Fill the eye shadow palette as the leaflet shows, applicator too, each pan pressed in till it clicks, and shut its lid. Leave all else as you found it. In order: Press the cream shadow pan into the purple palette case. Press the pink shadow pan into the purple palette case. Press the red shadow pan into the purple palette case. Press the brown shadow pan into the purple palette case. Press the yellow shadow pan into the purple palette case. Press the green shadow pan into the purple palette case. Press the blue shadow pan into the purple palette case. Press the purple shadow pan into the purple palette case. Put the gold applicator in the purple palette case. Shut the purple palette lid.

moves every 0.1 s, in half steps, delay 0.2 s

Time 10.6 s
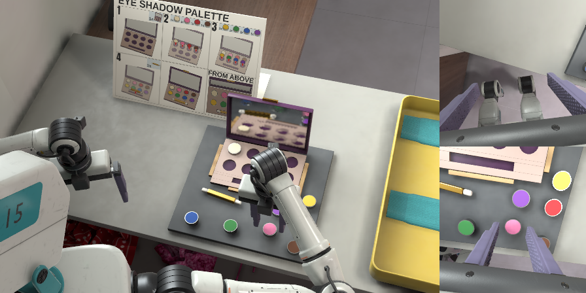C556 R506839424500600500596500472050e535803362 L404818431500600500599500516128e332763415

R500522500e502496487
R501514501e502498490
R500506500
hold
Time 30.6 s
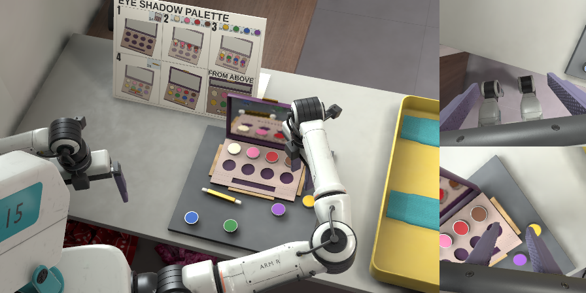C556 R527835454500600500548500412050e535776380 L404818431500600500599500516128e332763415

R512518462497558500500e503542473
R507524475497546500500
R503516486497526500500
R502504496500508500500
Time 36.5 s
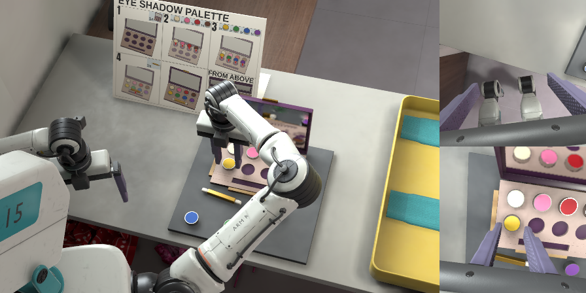C556 R481837467500600500596500471041e518755403 L404818431500600500599500516128e332763415

R502502407e548552437
R502502407e542562440
R502504404
R501508409
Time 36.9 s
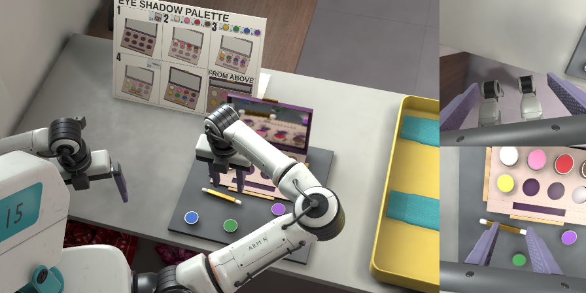C556 R482835447500600501596501471050e529763388 L404818431500600500599500516128e332763415

R502518436
R502524463
R501518483
R500508494499500499500
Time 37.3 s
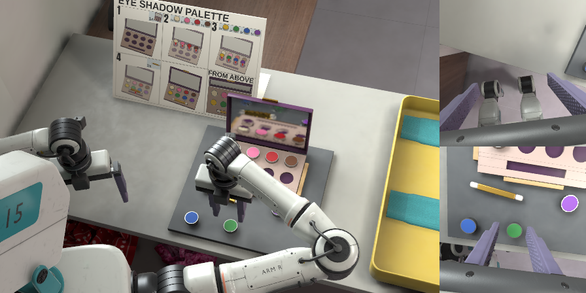C556 R482837429499600501596501472050e536780377 L404818431500600500599500516128e332763415

hold
hold
R501514499
R501526499
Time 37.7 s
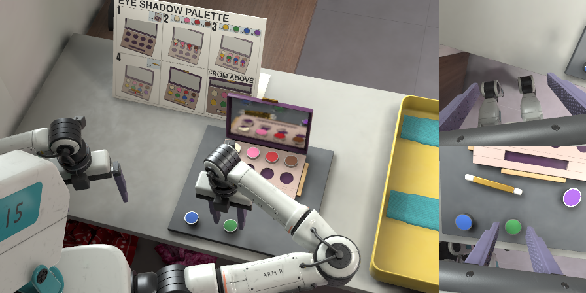C556 R482839427500600500596500471050e536783376 L404818431500600500599500516128e332763415

R501524499
R500518500
R500510500
hold
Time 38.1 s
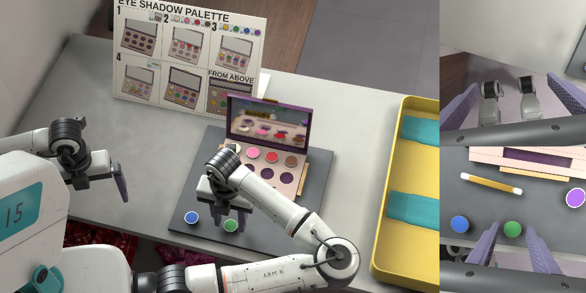C556 R482843427500600500596500471050e536785375 L404818431500600500599500516128e332763415

hold
R500500500500500500460
R500500500500500500460
R500500500500500500460
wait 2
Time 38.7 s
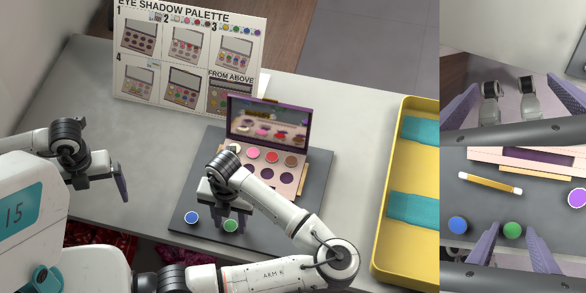C556 R482845427500600500596500471050e536785375 L404818431500600500599500516128e332763415

R500500500500500500466
R500498500
R500480500
R501462507
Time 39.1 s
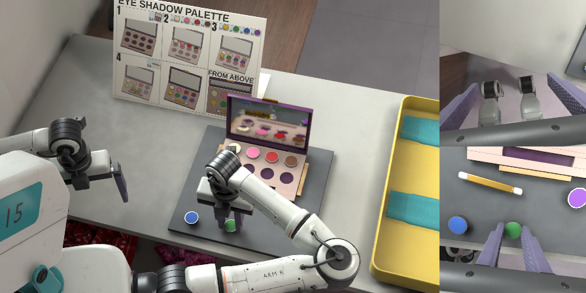C556 R482845427500600500596500471032e536785375 L404818431500600500599500516128e332763415

R510456532
R517460560
R520476579
R524492586
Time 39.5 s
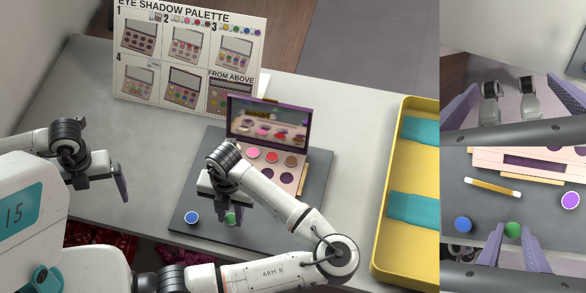C556 R483838430500600500596500472032e536780377 L404818431500600500599500516128e332763415

R527500589e474448545
R525502590e469458550
R524504589e465464554
R523506585
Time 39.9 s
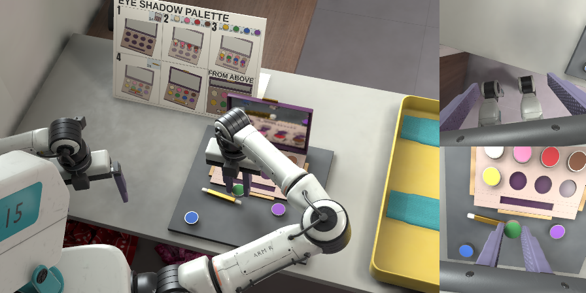C556 R488834448500600499596500471032e530764387 L404818431499600500599500516128e332763415

R517518560
R511526533
R506518513
hold
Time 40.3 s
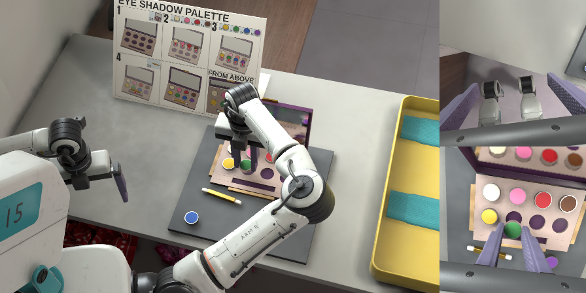C556 R493836466500600499596500471032e523758398 L404818431500600500599500516128e332763415

hold
hold
R500502500
hold
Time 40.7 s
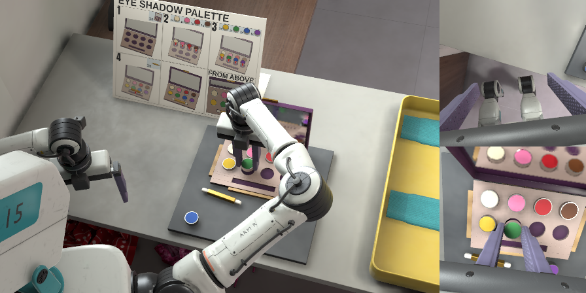C556 R494839467500600500596500471032e522758399 L404818431500600500599500516128e332763415

R500504500
R499512499
R500518497
R500518500
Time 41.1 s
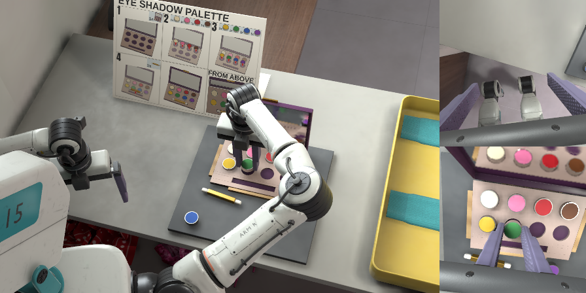C556 R494839467500600500596500471032e522758399 L404818431500600500599500516128e332763415

R500518500
R500518500
R500520500
R500528500
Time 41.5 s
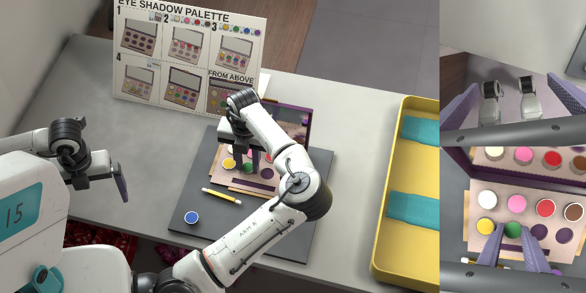C556 R493843467500600500596500471032e522759400 L404818431500600500599500516128e332763415

R501530499
hold
hold
R500512500
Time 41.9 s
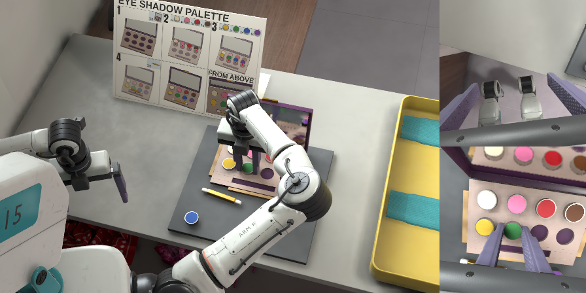C556 R494844467501600501596500471032e522759400 L404818430500600500599500516128e332763415

R499502499499500501510
R499500499499500501509
hold
hold
hold
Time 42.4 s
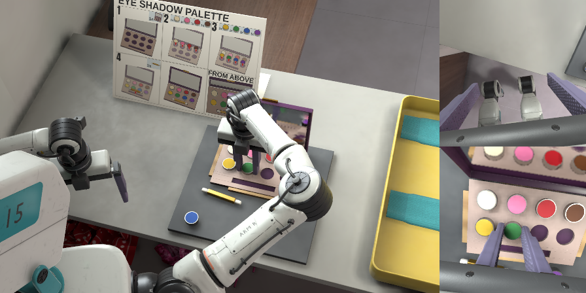C556 R494844467500600500596500471032e522759400 L404818431500600500599500516128e332763415

hold
R500496500
R500478500
R493460493500500500509
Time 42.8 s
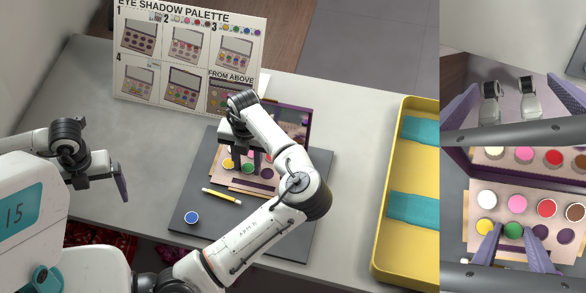C556 R493844467500600500596500471041e522759400 L404818431500600500599500516128e332763415

R469460469
R443470446
R431484433e511498479
R427496429e509504486
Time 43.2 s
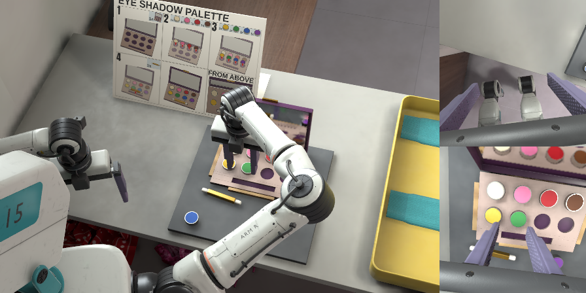C556 R488836462500600500596500471050e523757397 L404818431500600500599500516128e332763415

R426502427
R424502428
R424502428
R428506430
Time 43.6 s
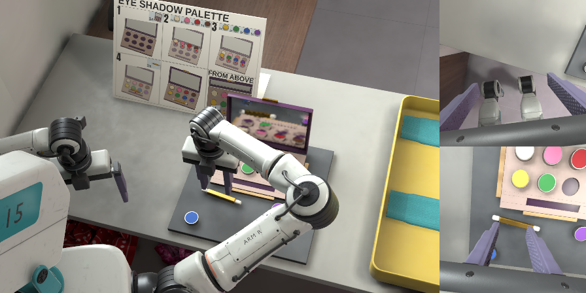C556 R472835446501600500596500471050e525757394 L404818431500600500599500516128e332763415

R449516449
R469524472
R485518487
hold
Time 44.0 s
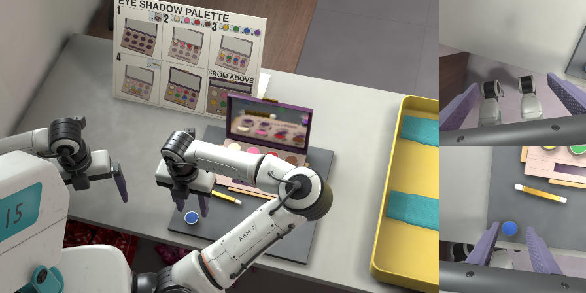C556 R459837434501600500596499471050e522752396 L404818431500600500599500516128e332763415

hold
hold
R500514503
R500528503
R501528501
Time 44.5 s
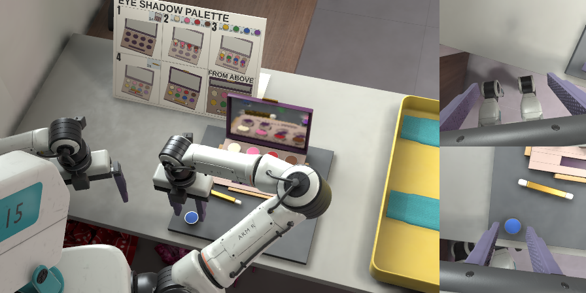C556 R458839433500600500596500471050e521752397 L404818431500600500599500516128e332763415

R500518500
R500508500
hold
hold
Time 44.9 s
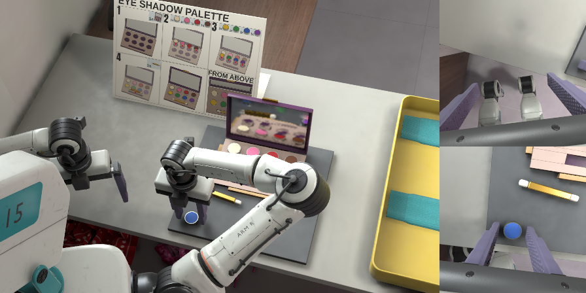C556 R458844433500600500596500471050e520753398 L404818431500600500599500516128e332763415

R500500500500500500460
R500500500500500500460
R500500500500500500460
hold
R500500500500500500460
R500500500500500500490
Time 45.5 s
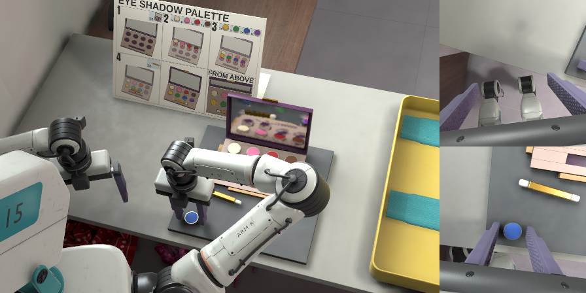C556 R458845433500600500596500471044e520753398 L404818431500600500599500516128e332763415

R500498500500500500490
R500480500500500500490
R506460503
R530454518
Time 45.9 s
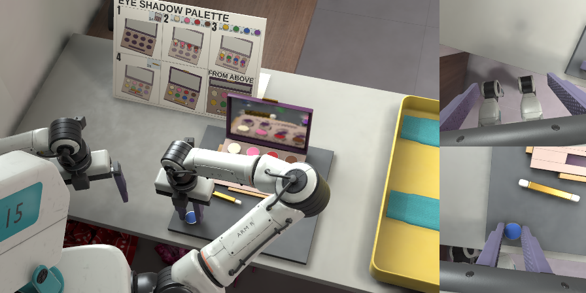C556 R458844433500600500596500471032e520753398 L404818431500600500599500516128e332763415

R558460537e528524469
R576478547e528534474
R583494552
R585502552
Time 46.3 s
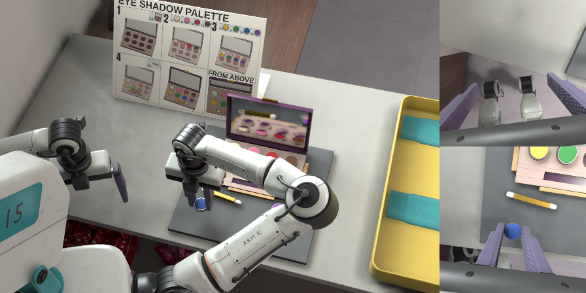C556 R465835437499600500596501471032e525755393 L404818431500600500599500516128e332763415

R585502555
R585500555
R584500553
R584504553
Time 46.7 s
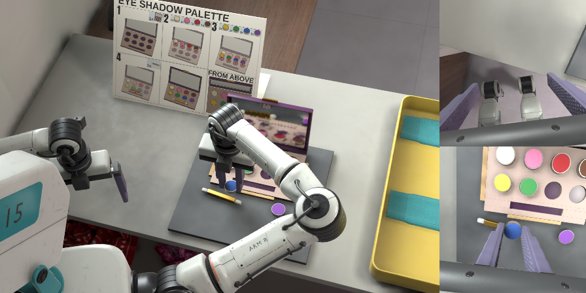C556 R486835451499600499596501471032e528761389 L404818431500600500599500516128e332763415

R581508551
R559518538
R533526521
R512518510
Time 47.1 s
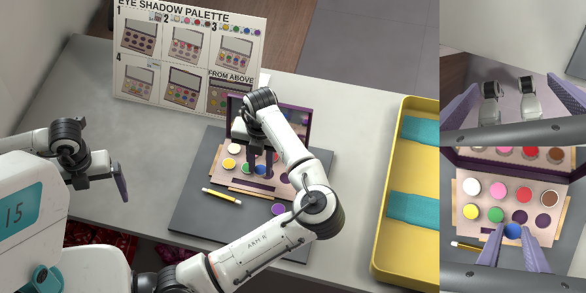C556 R503836462499600499596501471032e528761391 L404818431500600500599500516128e332763415

R503506503
hold
hold
R499508501e501508501
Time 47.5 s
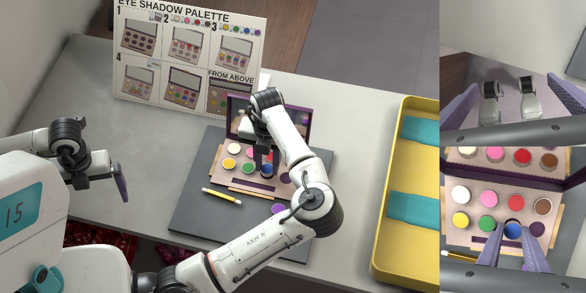C556 R506839463500600500596500471032e527762392 L404818431500600500599500516128e332763415

R497514503
R500516503
R501516501
R501518499
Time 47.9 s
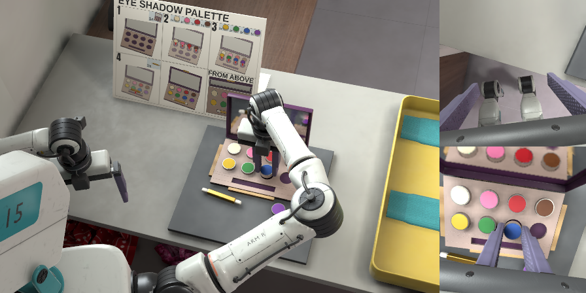C556 R506841464500600500596500471032e527763393 L404818431500600500599500516128e332763415

R500518500
R500522500
R500528500
hold
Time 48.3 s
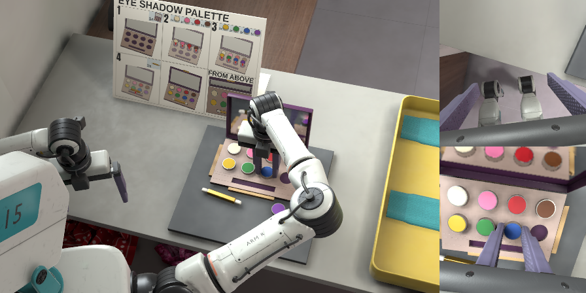C556 R506843464500600500596500471032e527763393 L404818430500600500599500516128e332763415

hold
hold
R499512499
R499502499499500501510
R499500499500500500509
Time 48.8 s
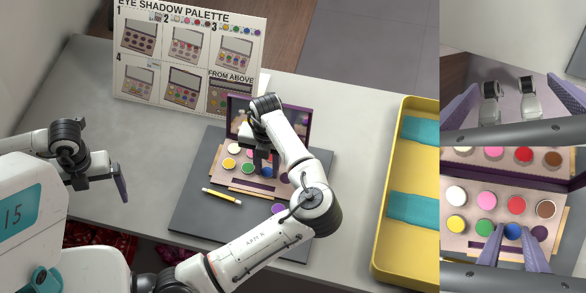C556 R506844464500600500596500471032e527763393 L404818430500600500599500516128e332763415

hold
hold
R500496500
R501478499
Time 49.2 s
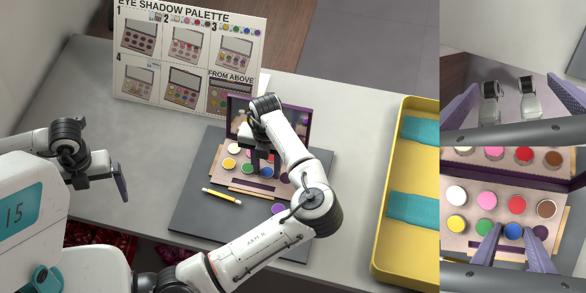C556 R506844464501600500596499472042e527763393 L404818431500600500599500516128e332763415

R502458490500500500509
R511460455
R519472417
R525488399499500501500
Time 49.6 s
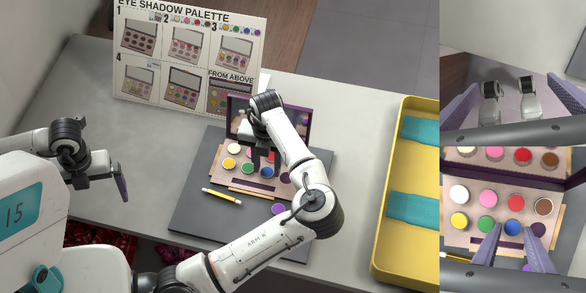C556 R506839463500600500596500471041e528763391 L404818431500600500599500516128e332763415

R523502401
R516518429e507616451
R510528458e499560472
R505520479
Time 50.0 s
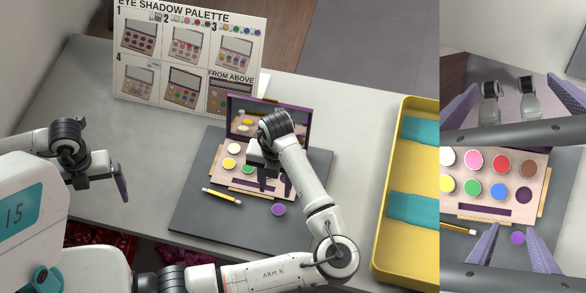C556 R511835443499600501596501472050e536787374 L404818431500600500599500516128e332763415

hold
hold
hold
R500516497
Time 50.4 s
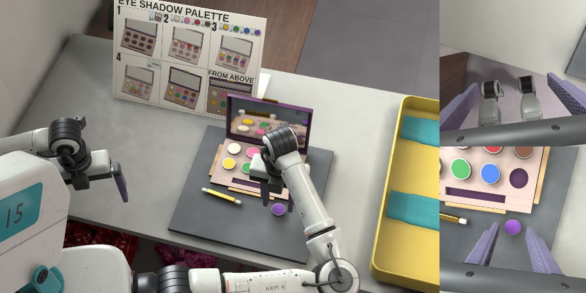C556 R512839438500600500596500472050e536796370 L404818431500600500599500516128e332763415

R500528497
R499526499
R499518499
R500510500
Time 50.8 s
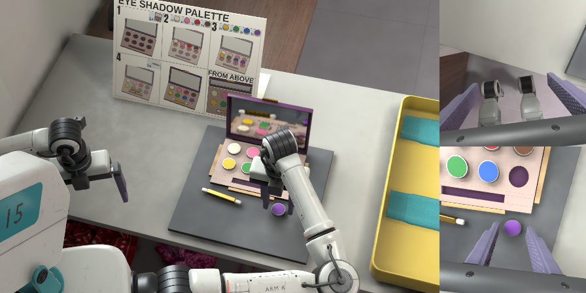C556 R512842437500600500596500471050e536797370 L404818431500600500599500516128e332763415

hold
hold
R500500500500500500460
R500500500500500500460
R500500500500500500460
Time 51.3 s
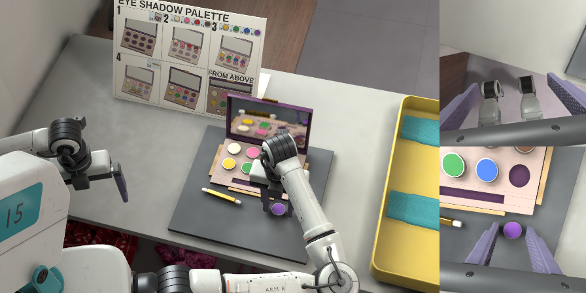C556 R512845437500600500596500472050e535798369 L404818431500600500599500516128e332763415

R500500500500500500460
R500500500500500500490
R500500500500500500490
R500496500500500500490
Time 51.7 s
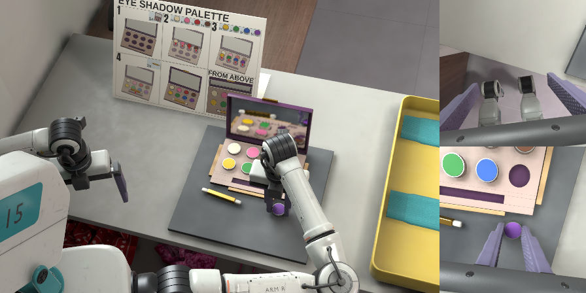C556 R512845437500600500596500472032e535798369 L404818431500600500599500516128e332763415

R500480500
R501460507
R511456536
R518462567
R524478586
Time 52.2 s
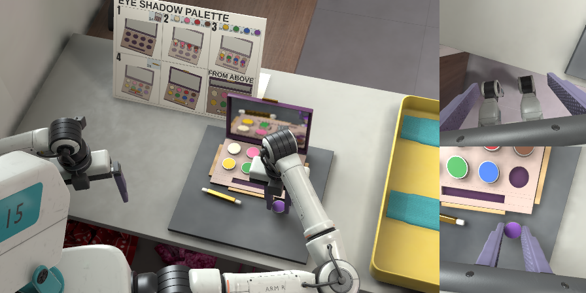C556 R512840438500600500596500472032e536795370 L404818431500600500599500516128e332763415

R524498589
R518516567
R511526539
R504520516
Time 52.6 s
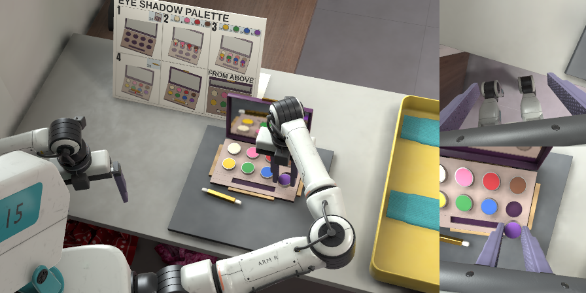C556 R517835455500600498596500471032e533769383 L404818431500600500599500516128e332763415

R501508504503500500500
R500502500
hold
hold
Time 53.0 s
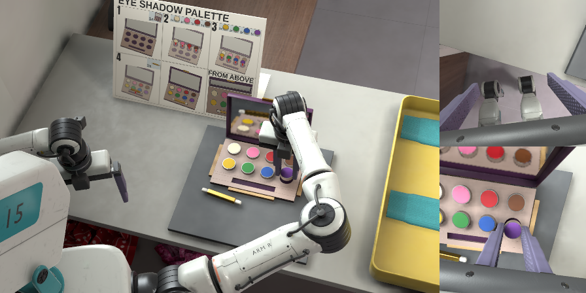C556 R518839460500600500596500471032e531766386 L404818431500600500599500516128e332763415

hold
R500508500
R499514499
R499516499
R500516500
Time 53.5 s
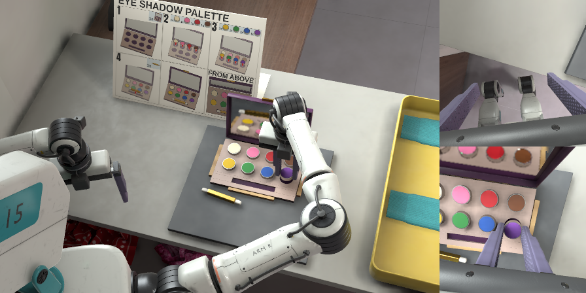C556 R518839460500600500596500471032e531767386 L404818431500600500599500516128e332763415

R500518500
R500518500
R500522500
R500528500
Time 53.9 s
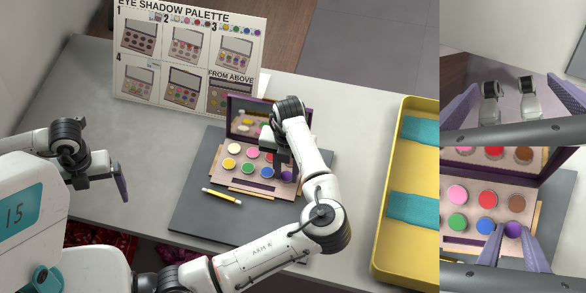C556 R518843460500600500596500471032e531767386 L404818431500600500599500516128e332763415

hold
hold
hold
R499512499
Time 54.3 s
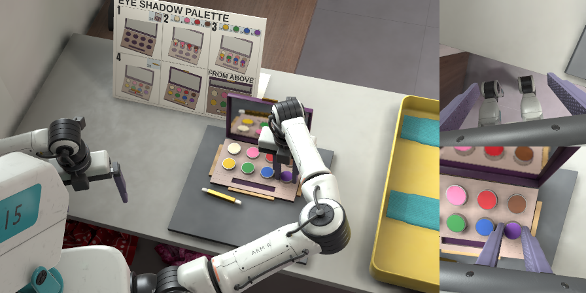C556 R518844460501600501596499471032e531767387 L404818430500600500599500516128e332763415

R499502499499500501510
R499500499499500501509
hold
hold
hold
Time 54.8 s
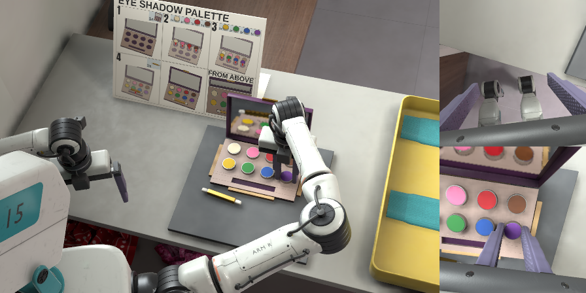C556 R518844460500600500596500471032e531767387 L404818431500600500599500516128e332764415

hold
R500496500
R500480500e501502499
R497464500500504500481e502500496
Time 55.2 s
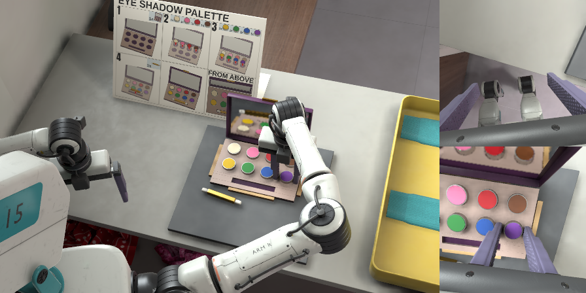C556 R518844460500600500596500471041e531767386 L404818431500600500599500516128e332763415

R482466495500518500500
R464470493500534500500
R452480489500548500500
R448492488500556500500
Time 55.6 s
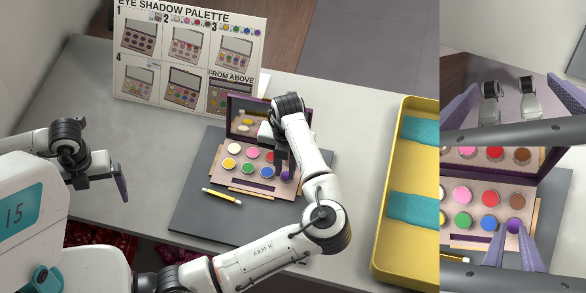C556 R516838459500600500594500466022e531767386 L404818431500600500599500516128e332763415

R445500488500558500500
R445500488501558501500
R447500486500560503500
R447500486499560501500
